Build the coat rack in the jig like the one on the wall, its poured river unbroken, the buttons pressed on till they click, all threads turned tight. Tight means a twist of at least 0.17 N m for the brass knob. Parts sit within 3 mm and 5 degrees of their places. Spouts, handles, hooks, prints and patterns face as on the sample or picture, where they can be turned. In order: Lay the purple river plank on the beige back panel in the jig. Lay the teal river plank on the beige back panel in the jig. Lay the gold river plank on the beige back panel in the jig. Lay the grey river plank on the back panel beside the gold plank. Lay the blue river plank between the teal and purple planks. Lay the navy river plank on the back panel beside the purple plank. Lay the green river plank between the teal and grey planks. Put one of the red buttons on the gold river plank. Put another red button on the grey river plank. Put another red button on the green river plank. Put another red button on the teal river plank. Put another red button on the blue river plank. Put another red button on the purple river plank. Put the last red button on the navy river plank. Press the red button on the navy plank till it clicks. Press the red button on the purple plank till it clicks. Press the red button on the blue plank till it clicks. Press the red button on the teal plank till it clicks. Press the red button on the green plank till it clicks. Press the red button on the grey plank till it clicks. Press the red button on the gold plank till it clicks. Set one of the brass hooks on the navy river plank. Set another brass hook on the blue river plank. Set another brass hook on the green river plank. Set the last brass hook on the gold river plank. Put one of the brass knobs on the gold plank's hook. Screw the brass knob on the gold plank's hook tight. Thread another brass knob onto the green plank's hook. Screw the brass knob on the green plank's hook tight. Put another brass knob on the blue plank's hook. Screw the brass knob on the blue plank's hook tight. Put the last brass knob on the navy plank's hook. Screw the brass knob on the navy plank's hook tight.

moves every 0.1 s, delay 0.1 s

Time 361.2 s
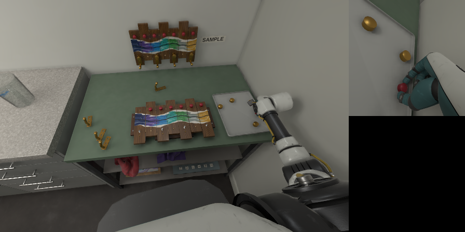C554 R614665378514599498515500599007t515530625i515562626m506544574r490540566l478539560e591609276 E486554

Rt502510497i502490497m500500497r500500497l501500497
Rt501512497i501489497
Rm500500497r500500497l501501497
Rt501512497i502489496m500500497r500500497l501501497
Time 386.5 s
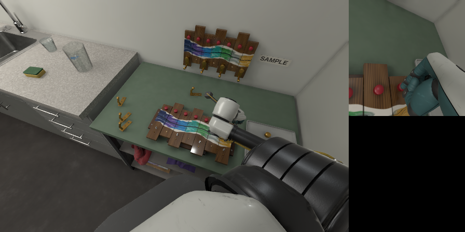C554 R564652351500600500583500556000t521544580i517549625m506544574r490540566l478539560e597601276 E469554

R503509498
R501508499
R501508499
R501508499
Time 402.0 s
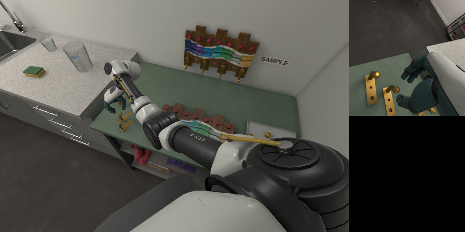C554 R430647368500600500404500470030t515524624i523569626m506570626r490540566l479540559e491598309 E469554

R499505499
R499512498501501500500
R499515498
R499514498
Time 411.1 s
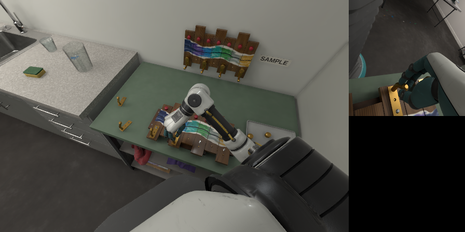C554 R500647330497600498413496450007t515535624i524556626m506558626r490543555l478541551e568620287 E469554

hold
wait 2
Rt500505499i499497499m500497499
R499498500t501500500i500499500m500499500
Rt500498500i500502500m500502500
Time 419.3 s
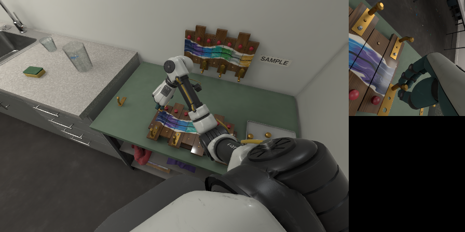C554 R488640370478591534445517418007t516534624i524556626m506557625r490543555l478541551e538617307 E469554

R546496475499496497500
R541496468496496496500
R536496462494496494500
R532495459492495493500
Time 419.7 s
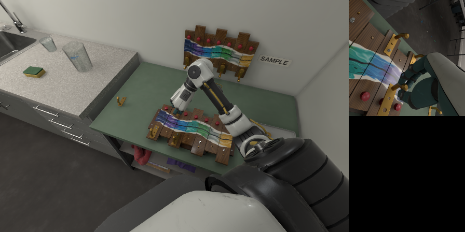C554 R507639360479592532450518415007t516534624i524556626m506557625r490543555l478541551e566612304 E469554

R526496456491495492500
R522496454489495492500
R518497452488496492500
R515498453488496491500
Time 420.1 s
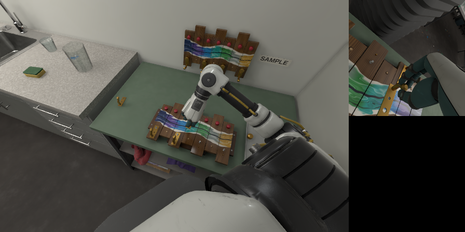C554 R520638339488598517459511410007t516534624i524556626m506557625r490543555l478541551e589598300 E469554

R511502456488496492500
R507506464490497494500
R503509476493498496500
R501510487496499497500
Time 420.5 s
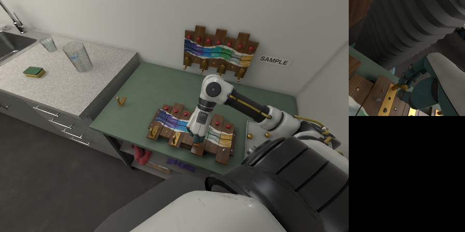C554 R525640322498600502464501407007t516534624i524556626m506557625r490543555l478541551e592597296 E469554

R499506495
R499502499
hold
hold
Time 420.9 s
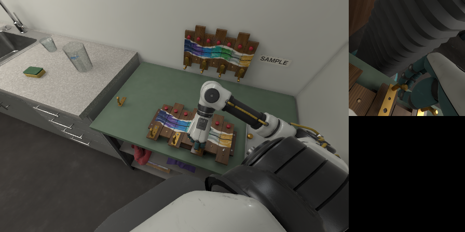C554 R526643320500600500465500406007t516534624i524556626m506557625r490543555l478541551e591600294 E469554

hold
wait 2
R497499501
hold
Rt501510497m500496498
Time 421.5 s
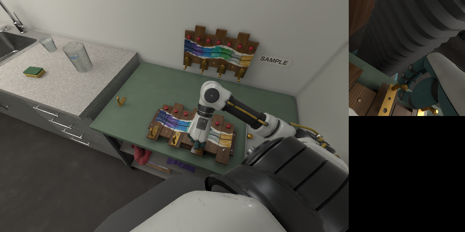C554 R526643320500600500465500406007t516534624i524556626m506557625r490543555l478541551e590600294 E469554

hold
hold
R500501500500503502500
R500504500500505504500
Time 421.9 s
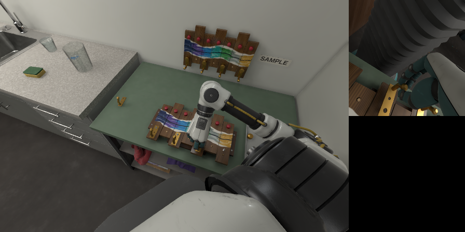C554 R525643320500600500465500406007t516534624i524556626m507557625r490543555l478541551e590601294 E469554

R500504500500504503500
R499502500
R498502500
R498503499
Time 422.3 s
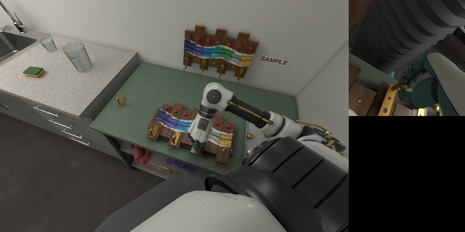C554 R526645320496600500460498408007t516534624i524556626m507557625r490543555l478541551e594596294 E469554

hold
hold
hold
R499499500500501501500
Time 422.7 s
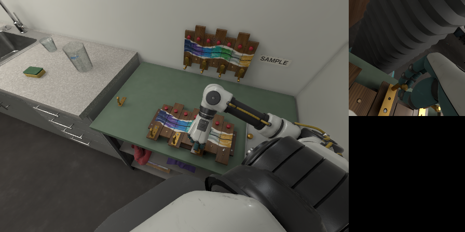C554 R526646320496600500460498408007t516534624i524556626m507557625r490543555l478541551e593598293 E469554

R498500500500502501500
R498500500
R498501500
R499501500
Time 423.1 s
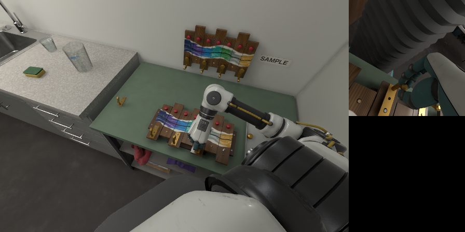C554 R525646320495600500459498409007t516534624i524556626m507557625r490543555l478541551e594596293 E469554

R499502500
R499502500
hold
R499500499
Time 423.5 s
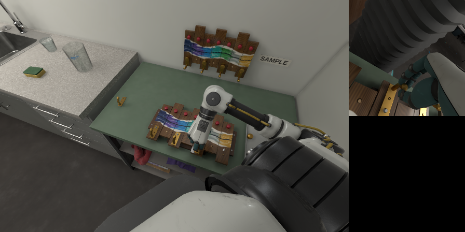C554 R525647320495600500459498409007t516534624i524556626m507557625r490543555l478541551e593598292 E469554

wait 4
Rt501508498i499496499m499497499
R499498500t500503500i500499500m500499500
R498497500t500499500i500501500m500501500
R498496500t500497500i500503500m500503500
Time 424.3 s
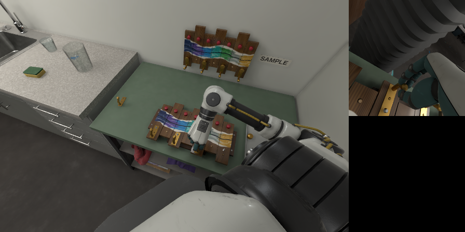C554 R526648320495600500459498409008t515534625i525556626m506557626r490543555l478541551e593598292 E469554

R498490500t500495499i500505499m500505499
R498483501t500488499i499514499m500512499r500498504l500499503
R494477507500501500500t500492500i499511500m500510500r500499503
R489476516500504500500t500496500m500506500r500498506l501498506
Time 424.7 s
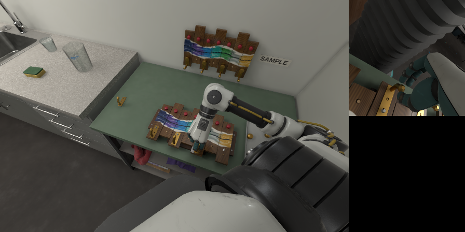C554 R525643321495600500458498409026t515525624i524566625m506566625r490542558l478541552e595593296 E469554

R480485531500510499500t500501500l501499503
R473496543500515499500
R469503547500522499500r500500502l500500502
R469504546500527499500r500500502
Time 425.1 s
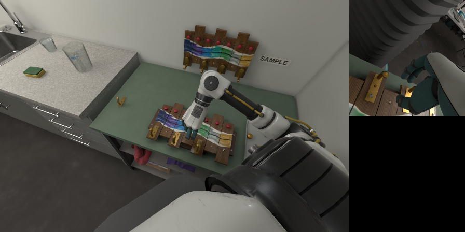C554 R517638335496600501444498417030t515524624i524570626m506570625r490541562l479539556e579606300 E469554

R472504542500531499500r500500502
R476504538500532499500r500500502l500500502
R478504534501533499500r500500502
R480503530501533500500l501500501
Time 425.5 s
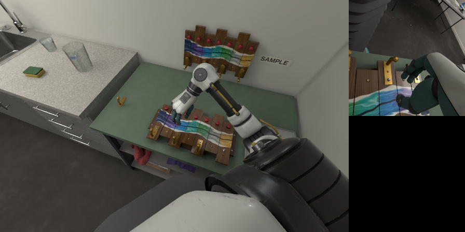C554 R507640350498600501417498444030t515524624i524570626m506570625r490541564l478539558e569611302 E469554

R482502527501532500500
R483502527501533500500
R484502525501533500500
R484502523501533500500
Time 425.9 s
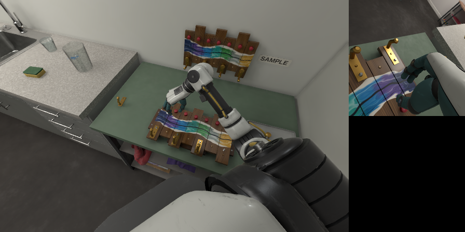C554 R499641364499600501400499493030t515524624i524570626m506570625r490541566l479539559e560616301 E469554

R485502522500533499500
R486502521500533499500
R487502520501533500500
R487502520501533500500
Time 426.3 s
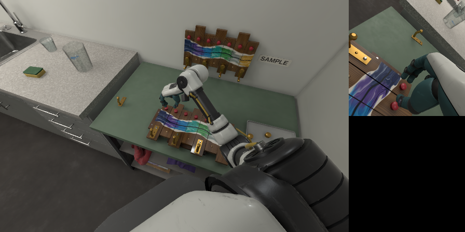C554 R494643372500600501406500533030t515524624i524570626m506570625r490541566l479539559e551620299 E469554

R488501519501533499500
R488501518500532499500
R489501517501532500500
R489502517501533500500
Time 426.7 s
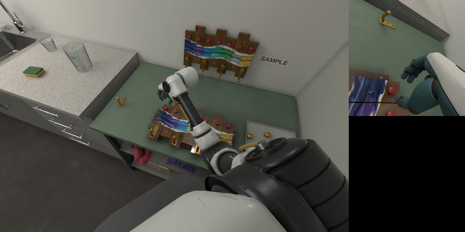C554 R488644381500600500435500576030t515524624i524570626m506570625r490541566l479539559e531624295 E469554

R490502516501533499500
R490501515500533499500
R490501515500533499500
R490501515501532500500
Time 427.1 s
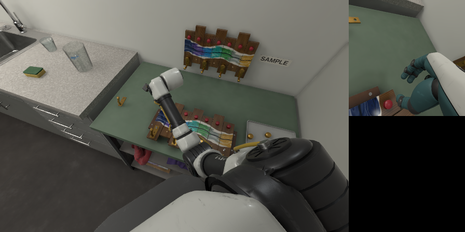C554 R485645388500600500471500596030t515524624i524570626m506570625r490541566l479539559e519623295 E469554

R490500514501532500500
R491500514500533500500
R491500513500532499500
R491500513500531499500
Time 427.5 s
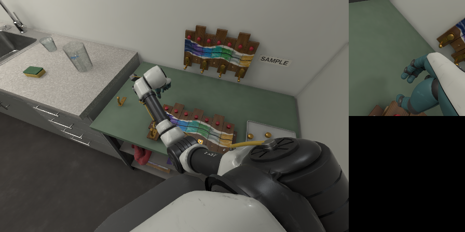C554 R480645395500600500524501597030t515524624i524570626m506570625r490541566l479539559e504614300 E469554

R491500511501529500500
R493499510501525500500
R496499507501519500500
R497498504500514500500
